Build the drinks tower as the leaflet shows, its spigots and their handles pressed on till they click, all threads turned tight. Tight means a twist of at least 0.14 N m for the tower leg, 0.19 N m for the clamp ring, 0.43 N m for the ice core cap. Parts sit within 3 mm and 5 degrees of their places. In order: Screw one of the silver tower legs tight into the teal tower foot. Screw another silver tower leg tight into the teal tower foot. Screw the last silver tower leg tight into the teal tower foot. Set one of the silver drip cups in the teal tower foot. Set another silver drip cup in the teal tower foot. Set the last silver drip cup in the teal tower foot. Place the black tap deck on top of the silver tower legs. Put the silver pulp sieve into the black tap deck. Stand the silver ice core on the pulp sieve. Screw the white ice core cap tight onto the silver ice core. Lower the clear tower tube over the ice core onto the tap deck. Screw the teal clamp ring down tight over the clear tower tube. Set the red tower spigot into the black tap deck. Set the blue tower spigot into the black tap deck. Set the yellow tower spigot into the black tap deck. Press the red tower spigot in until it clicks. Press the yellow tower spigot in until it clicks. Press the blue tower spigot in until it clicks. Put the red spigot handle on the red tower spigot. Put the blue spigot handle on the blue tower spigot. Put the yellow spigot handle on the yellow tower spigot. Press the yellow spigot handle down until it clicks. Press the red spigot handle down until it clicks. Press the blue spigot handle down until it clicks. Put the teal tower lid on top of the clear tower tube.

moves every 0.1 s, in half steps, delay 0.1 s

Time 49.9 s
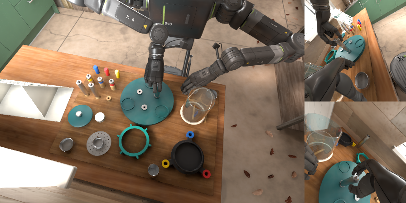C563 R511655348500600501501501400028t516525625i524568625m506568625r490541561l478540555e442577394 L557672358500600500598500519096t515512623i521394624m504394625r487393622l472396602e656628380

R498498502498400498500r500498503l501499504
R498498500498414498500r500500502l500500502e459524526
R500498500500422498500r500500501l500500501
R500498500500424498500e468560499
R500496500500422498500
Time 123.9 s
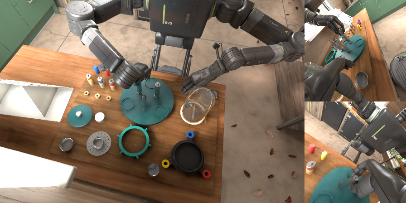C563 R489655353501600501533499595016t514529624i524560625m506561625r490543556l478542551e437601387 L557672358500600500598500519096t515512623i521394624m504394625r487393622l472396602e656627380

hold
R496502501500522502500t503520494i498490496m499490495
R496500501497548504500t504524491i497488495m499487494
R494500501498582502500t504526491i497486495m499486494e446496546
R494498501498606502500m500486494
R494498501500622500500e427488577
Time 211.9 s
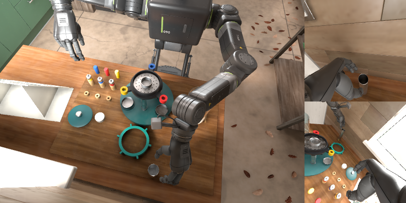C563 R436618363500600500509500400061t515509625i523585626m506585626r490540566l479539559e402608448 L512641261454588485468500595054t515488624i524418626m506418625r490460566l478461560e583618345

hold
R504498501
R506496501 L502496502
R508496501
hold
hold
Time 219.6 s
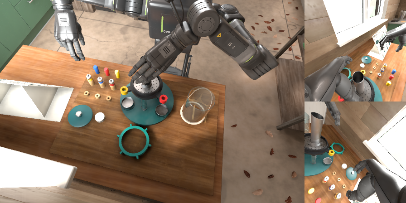C563 R436617364500600500509500400061t515509625i523585626m506585626r490540566l479539559e402608448 L499610343465588533566498575096t515527615i521376612m504378615r488377611l472383592e599612346

L513474458523486530500t500500499
L505516458537478547500t500498501e548582494
L502550478541476557500i500503502m500502501e565616499
L503570505541474561500t500499501i500501500m500501500
L506576525538474563500
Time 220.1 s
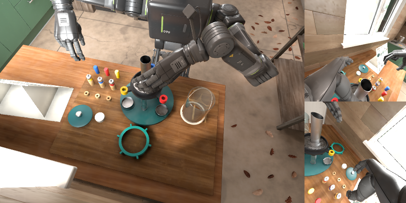C563 R436618363500600500509500400061t515509625i523585626m506585626r490540566l479539559e402608447 L500609335435562543555500583096t515526615i521382617m504381618r488380613l471384593e607623346

L502572539536474565500i500499499
L491566545532476566500m500499500
L468550547527480559500
L440530545518486541500
L427510537510492524500
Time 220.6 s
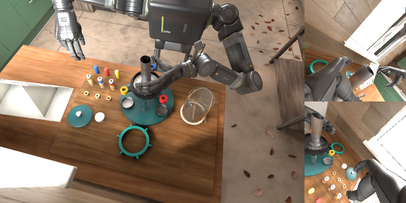C563 R436617364500600500509500400061t515509625i523585626m506585626r490540566l479539559e402609448 L496623344408510537538501593096t515526615i521382616m504380617r488380613l471384593e617658355

L435502528
L459500518502498502500
hold
hold
L502498500
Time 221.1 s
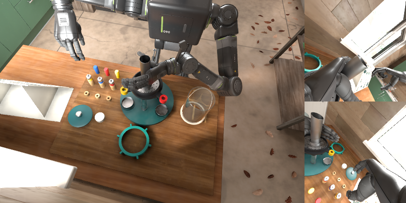C563 R436617364500600500509500400061t515509625i523585626m506585626r490540566l479539559e402608447 L484623349406503535535501594096t515526615i521382616m504380617r488380613l471384593e601670357

hold
Li500510506m500510508r499509507
Li500519508m500519507r500522508
Li501525507m500523505r499525507
Li502523505m499522503r498526504
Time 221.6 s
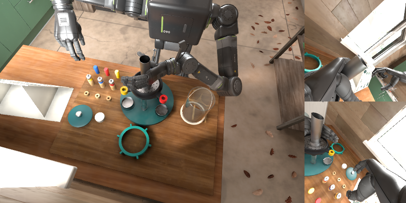C563 R436617364500600500509500400061t515509625i523585626m506585626r490540566l479539559e402609447 L484623349406503535535501594096t515526615i521396623m504394624r487396621l471384593e600670357

Li502526501m499525498r498526500
Li501525499m500525497r499525498
Li500525496m501524494r501524495
Li499524493m502522491r503523492
Li498522491m501521489r503521490
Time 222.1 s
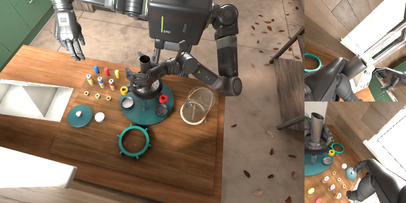C563 R436617364500600500509500400061t515509625i523585626m506585626r490540566l479539559e402609447 L484623349406503535535501594076t515526615i523436623m504433620r486436619l471384593e600670357

Li497521489m501519488r503520488
Li497519487m500517486r502518486
Li498515487m501515485r502516485
Li499509489m500513483r502514483
Li499504492m500510483r502511482
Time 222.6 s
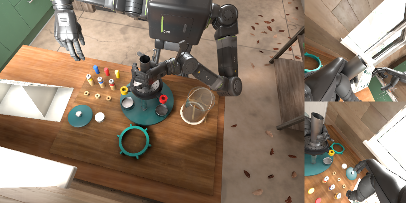C563 R436617364500600500509500400061t515509625i523585626m506585626r490540566l479539559e402609447 L484623349406503535535501594045t515525615i519467604m505462598r490467598l471384593e600670357

R504510490t500499500i500501500m500501500 Li500502493m500507484r501507484
R507536471500498500500 Li500501493m500503487r501503488
R508564451500496500500 Li500501493m500499490r500500491
R511582435500496500500 Li500500493m500497493r500498492
R512590429500496500500 Li500500493m500497493r500498493
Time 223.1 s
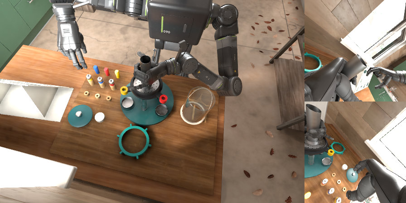C563 R437626357500600500511500401063t515508625i523586626m506586626r490540566l479539559e402609445 L484623349406503535535501594040t515526615i519471592m505470577r492475576l471384593e600670357

R512592427498496500500e502504462 Li500499493m500497493r499497493
R510594427498494500500e505500456 Li500499493m501497492r499497493
R510592427 Li500498493m501497492r499497493
R510592425498496502500 Li500498493m501498491r500497493
R512592425498494502500 L504498501i500498494
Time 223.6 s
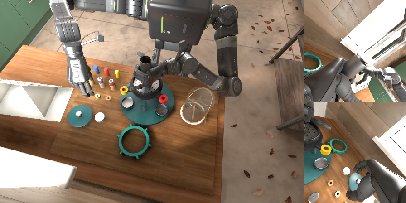C563 R439646341501600501514501401063t515508625i523586626m506586626r490540566l479539559e403610435 L484623349406503535535501594041t515525615i519469581m506469575r491473572l471384593e600671357

R512592427
R510588429498496500500 Li501497494
R508576438498496500500 Li501497494
R506556452e516512450
R505534470
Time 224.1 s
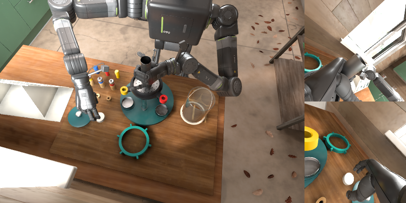C563 R442670322500600500519500402063t515508625i523586626m506586626r490540566l479539559e407614420 L484623349406503535535501594042t515525615i520467576m506469574r492473572l471384593e600671357

hold
R502502498
hold
hold
R502514500t500504500i500496500m500495500
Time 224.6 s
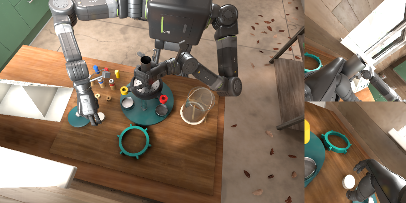C563 R442673320500600500519500402063t515508625i523586626m506586626r490540566l479539559e408615416 L484623349406503535535501594042t515525615i520467576m506469574r492473572l471384593e600671357

R502532500
R502542500t500504500i500496500m500495500
R502534500t500504500i500496500m500494500
R502520500t500504500i500496500m500494500
Rt500504500i500495500m500494500
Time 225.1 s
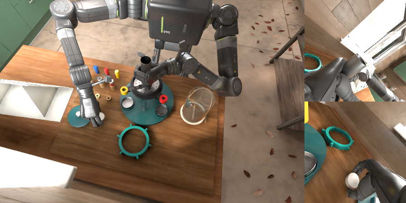C563 R442681320500600500519500402051t516513625i523580626m506578626r490540566l479539559e408618415 L484623349406503535535501594042t515525615i520467576m506469574r492473572l471384593e600671357

Rt499504500i500495500m500494500
R504496503t499504500i500495500m500494500
Rt499500500i500494500m500497500
Rt500499500i500494500m500500499
Ri500497500
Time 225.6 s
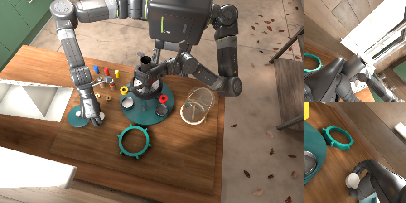C563 R442681320500600500519500402042t515515625i523572626m506572626r490540566l479539559e408618415 L484623349406503535535501594042t515525615i520467576m506469574r492473572l471384593e600671357

Rt501511498i500497499m500494498r500501499l500500499
Rt502519497i500495498m500491498r500500497l500500497
Rt501514498i500496499m500493499l501500497
Rt501514498i499494499m500492498r500500497
Rt501515498i499493499r500500497l501501498
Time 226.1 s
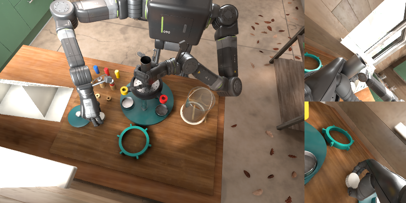C563 R442681320500600500519500402040t515517624i524572625m506571626r490540563l479539557e408618415 L484623349406503535535501594042t515525615i520467576m506469574r492473572l471384593e600671357

Rl500500498
Rt501516497m500491497r500500497l500500498
R502492502500498500500t501517497i499492498l500500498
R502462502500490500500r500501497l500501498
R502426500500478500500l500501498e501478504
R506388501500464500500t501518497r500501498l500501498
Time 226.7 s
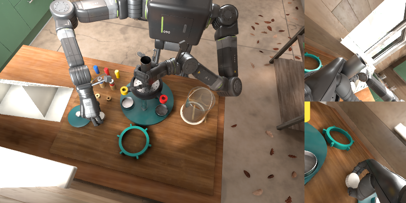C563 R442680320500600500521500402039t515517624i524571625m506571625r490540559l479540553e408618415 L484623349406503535535501594042t515525615i520467576m506469574r492473572l471384593e600671357

R508368503500454500500m499490497r500501499
R512358504500446500500t501519496r500501499l500501499
R515356507500444500500t501520496i499491498r499501499e518468477
R525358510500444500500t501521496i499490498r499501499e528458466
R534360514498444500500r500502499e533454461
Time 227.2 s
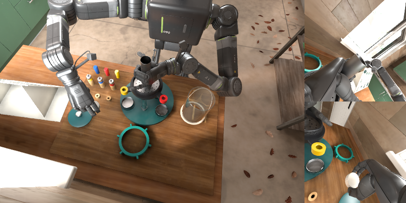C563 R444650320500600500555500417038t515517624i524572625m505569625r490542557l478542551e410611414 L484623349406503535535501594042t515525615i520467576m506469574r492473572l471384593e600671357

R555368523498444500500e537452458
R574384530500444502500
R591398537500444502500
R601404541500444500500
R608414546500444500500
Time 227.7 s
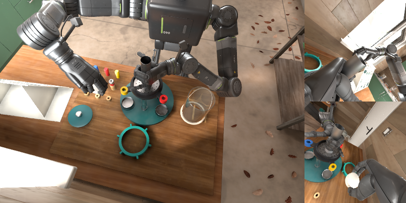C563 R455622325500600499584499447038t515518624i525572625m505570625r490543556l478542551e419600405 L484623349406503535535501594042t515525615i520467576m506469574r492473572l471384593e600671356

R612420547500444500500e553458460
R616426547500446500500e559456459
R617432550500446500500e563460460
R610448546502450500500e563472460
R597458540500456500500e556478467
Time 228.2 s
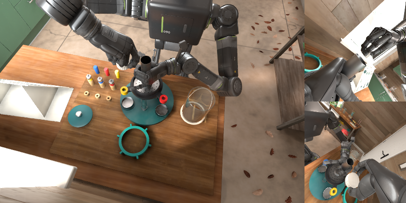C563 R484601337501600499600499495038t515518624i525572625m505570625r490543556l478542551e431591396 L484623349406503535535501594042t515525615i520467576m506469574r492473572l471384593e600671357

R568482529500470498500e536488476
R543500519500482498500
R519508509502492498500
hold
R502500502
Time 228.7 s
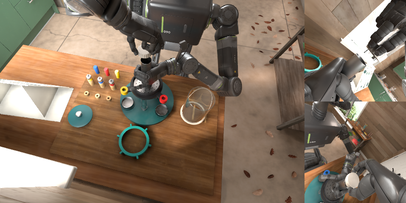C563 R499597344501600499598499519038t515518624i525572625m505570625r490543556l478542551e440588391 L484623349406502535535501594042t515525615i520467576m506469574r492473572l471384593e600671357

Ri498489498m501491497
hold
R500500500500500498500
R499502496501500494500
R497504493500500488500
R497506493500500486500
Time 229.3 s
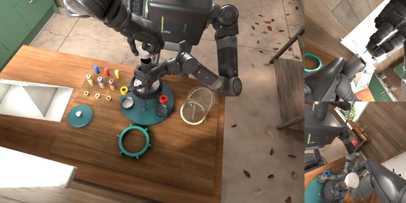C563 R499598344503600500598497519038t515518624i524572626m506570625r490543556l478542551e439589391 L484623349406502535535501594042t515525615i520467576m506469574r492473572l471384593e600671357

R496510497503500484500
R498510500502500486500
R498512502502500488500
R500510502 L502498502
R502512502
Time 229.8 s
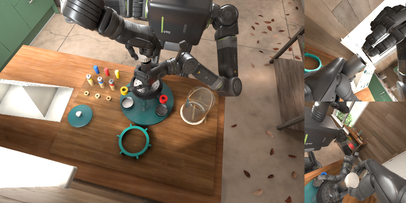C563 R498600342515599502597485519038t515518624i524572626m506570625r490543556l478542551e435594391 L484623349406503535535501594042t515525615i520467576m506469574r492473572l471384593e600671357

R502510502
R502510502
R502508502
R502506502
R506504503
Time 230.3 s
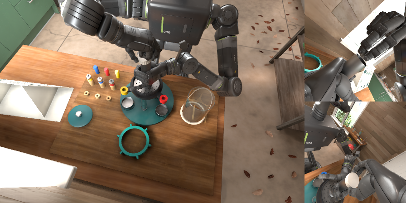C563 R498603343516599502597484519038t515518624i524572626m506570625r490543556l478542551e434596391 L484623349406503535535501594042t515525615i520467576m506469574r492473572l471384593e600671357

R510500504
R512500504499500504500
R510500504498500512500
R508502503497500518500e516478499
R508504503497500520500e518474499
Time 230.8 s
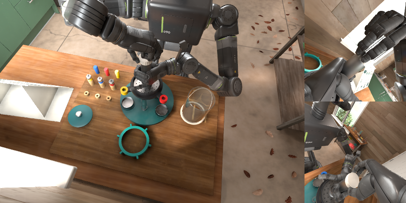C563 R499604343513599501597487519038t515517624i524572626m506569625r490543556l478542551e434596391 L484623349406503535535501594042t515525615i520467576m506469574r492473572l471384593e600671357

R504506503497500516500
R502506502
R500506502
R500508502
hold
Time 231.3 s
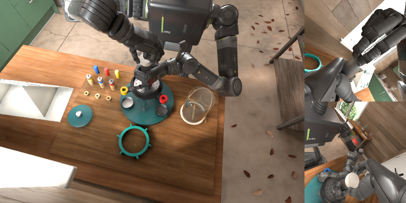C563 R499606343502600500598498519038t515517624i524572626m506570625r490543556l478542551e436592391 L484623349406503535535501594042t515525615i520467576m506469574r492473572l471384593e600671357

R502502502t503520496i497489497
hold
hold
R500500502500504502500
R500500502502522502500t503523495i498488497m500489496
R500500502501546504500
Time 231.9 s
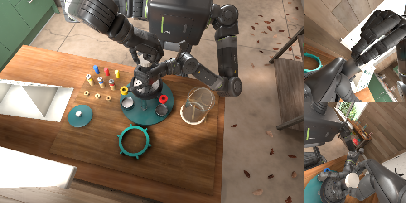C563 R499607343502600499598498519038t515517624i523572625m506569625r490543556l478542551e436593391 L484623349406503535535501594042t515525615i520467576m506469574r492473572l471384593e600671357

R499498504501574504500e461478552
R497498504501596504500
R497496506500608500500e463458577
R497496506500612500500
R499496506498610500500e497438570
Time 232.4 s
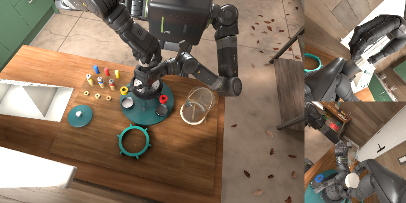C563 R499607343499600501595501468038t515517624i523572625m506569625r490543556l478542551e428587403 L484623349406503535535501594042t515525615i520467576m506469574r492473572l471384593e600671357

R501496504500610500500
R503496505500612502500
R503498505500612502500e543450511
R503498505500610502500e549468484
R504498503498610500500e558474465
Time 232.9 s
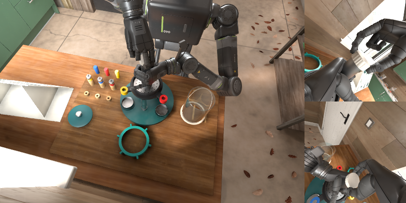C563 R498607343500600501524501403038t515518624i523572625m506569625r490543556l478542551e432573415 L484623349406503535535501594042t515525615i520467576m506469574r492473572l471384593e600671357

R504496503500612502500e575464464
R506496503500612502500
R506496503500612502500
R506496503500604502500e601464476
R504496503500570502500
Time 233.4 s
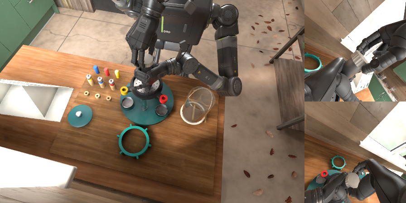C563 R499607343500600500438500422038t515517624i523572625m506569625r490543556l478542551e449565408 L484623349406502535535501594042t515525615i520467576m506470574r492473571l471384593e600671357

R504496503500534500500
hold
hold
hold
R504496503500496500500t501512498i499494499m500494498
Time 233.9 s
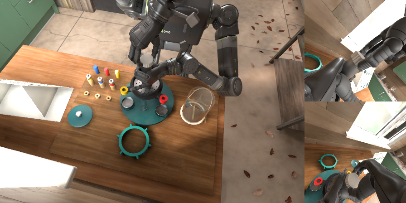C563 R499607343500600500417500445038t515518624i523572625m506570625r490543556l478542551e458562406 L484623349406502535535501594042t515525615i520467575m506470574r492473571l471384593e600671357

R504496503500492500500t499500500i500499500m500499500
R502496502500490500500t500499500i500501500m500501500
R502496502500488498500t500498500i500501500m500501500
R502496502500472498500t500498500i500502500m500502500
R502498502500450500500t500498500i500502500m500502500
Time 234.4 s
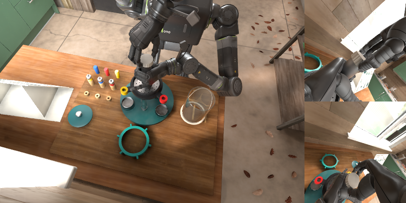C563 R499607344500600500420500440042t515516624i524574625m506572625r490543556l478542551e456563407 L484623349406502535535501594042t515525615i520467576m506470574r492473572l471384593e600671357

R500498502500420500500t500497500i500505500m501508500r500498504l500499503e426528516
R500498502500394500500t500499500m501508500r500499503
R500498502500380498500r500498507l501498506e396562515
R500498502500376498500m500501500r500500504l500500503
R500498502500374498500r500500504l500500503
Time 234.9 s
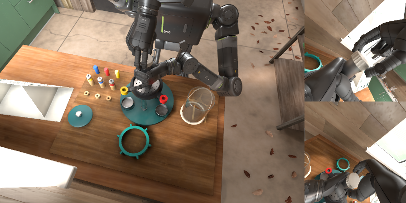C563 R499607343500600501476501403052t515513624i524579625m506581625r490542560l478540555e439571409 L484623349406503535535501594042t515525615i520467576m506469574r492473572l471384593e600671357

R500498502500376500500r500500502l500500502e438584482
R500498500500376500500m500499500
R502498500500376498500r500500502e483570457
R500498500500376498500r500499502l501500501
R502498500500374498500
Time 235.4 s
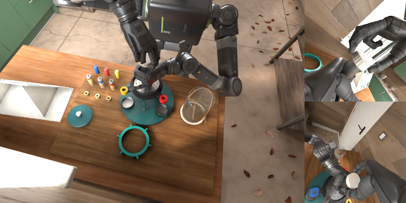C563 R499607343499600501571501429051t514513624i524579625m506580625r490541564l478540558e426589404 L484623349406503535535501594042t515525615i520467576m506469574r492473572l471384593e600671356

R502498500500374500500l500499501e551536425
R504498501498382500500l500499501
R504498503498420500500
hold
R502498502500492500500
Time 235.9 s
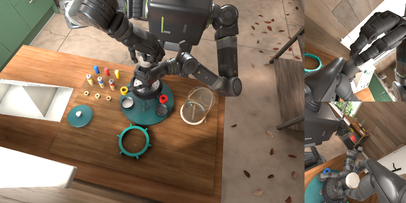C563 R499607343500600500599500516051t514513624i524579625m506580625r490540566l479539560e436598388 L484623349406503535535501594042t515525615i520467576m506469574r492473572l471384593e600671357

R500498502
hold
hold
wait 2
R499500504
hold
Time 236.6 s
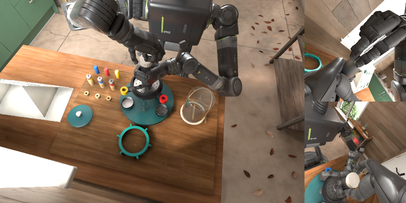C563 R499607343501600500598499520051t514513624i524579625m506580625r490540566l479539560e437598387 L484623349406503535535501594042t515525615i520467576m506469574r492473572l471384593e600671357

hold
hold
R500498502500510502500t501503500i500497500m500497500
R499498504500522502500t501509500i500492500m500491500
R499498504500548500500t500502500i500499500m500499500
R499498504500574500500t500508499i500497500m500497499r500500498l500500499e456484547
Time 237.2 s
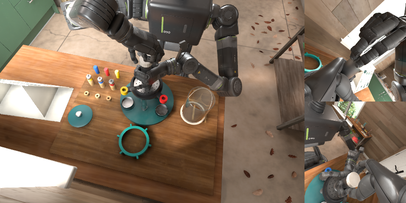C563 R498607343500600500599500513045t515516624i524576626m506577626r490540566l479539560e435598389 L484623349406503535535501594042t515525615i520467576m506469574r492473572l471384593e600671357

R500498502500598500500t501514497i499494499m500494498r500500497l501500497
R501496504498610500500t502521495i499490498m500490497
R502498502498618500500t502518496i499490498r500500497l501501497e470452570
R502498502498620500500t502521495i499487497m499487496r500500497l501500497
R502498502500620500500m499487497l500500498
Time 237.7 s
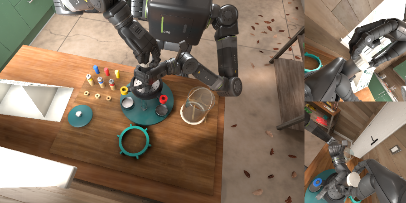C563 R498607344500600500580500441039t515521624i524575625m507576625r491540563l479539557e425592402 L484623349407503535535501594042t515525615i520467576m506469574r492473572l471384593e600670356

R504498503500618500500i498488498r499500497l500500498e533428532
R502498500500620500500l500500498
R502498500498620500500t502518496i498490498m500490497r500501497l500501498e573420510
R502498500498620502500t502514497i499492499m500491498l500501498
R502498502500620502500t501515497r500501498
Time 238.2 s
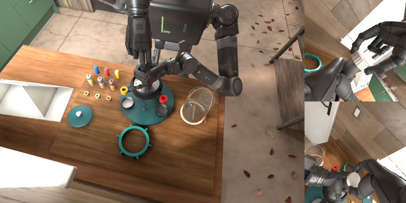C563 R498607344500600501495501400039t515521624i524574625m506575625r490540559l479540553e434574410 L484623349407503536536501593042t515525615i520467576m506469574r492473571l471384593e600670356

R502498502500618500500m499492498r499501499l500501499e608446481
R502496502500612500500r499501499l500501499
R502496502498576502500
hold
Rt501517497r500502499
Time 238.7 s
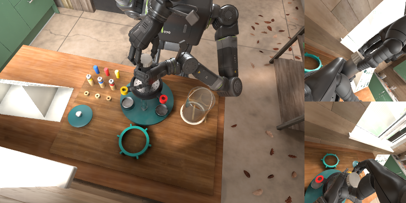C563 R499607344500600500418500442039t515520624i524574625m506575625r490542557l478541551e457563407 L484623349407503535536501593042t515525615i520467576m506469574r492473572l471384593e600670356

R497496504500500500500t501519496i499491498m500490497
Rt501521495i499490498m500489497
Rt501523495i498489498
R500498502500494500500t501512498i499495499m500494498
R500498502500484500500t501500500i500501500m499500500
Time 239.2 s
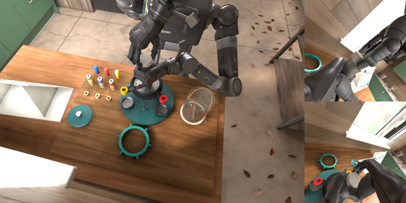C563 R499607344500600500416500445039t515520624i524574625m507574625r490543556l478541551e458562406 L484623349407503535535501594042t515525615i520467576m506469574r492473572l471384593e600670356

R499496504500464500500t500499500m500501500
R499498504500438500500t499499500i500502500m500502500e442514517
R500498502500412500500t499499500i500502500m500503500
R500498502500394498500t499498500i500503500m500504500
R500500502500384498500t499496500i500504500m500504500r500499502l500500502e398564514
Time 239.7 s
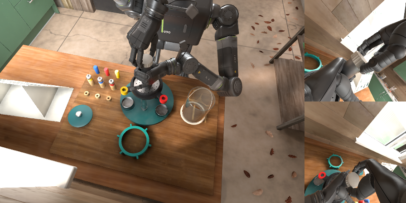C563 R499607344500600501441500419044t516517624i524576626m506576626r490543556l478541551e448565409 L484623349406503535535501594042t515525615i520467576m506469574r492473572l471384593e600671357

R500498502500382498500i500503500m500502500r500497504l500499503
R500498502498380498500t500498500r500499504l501498506
R500496500498382498500r500498504e437578486
R500498500498382498500r500499506l500500503
R502498500500380500500l500500502
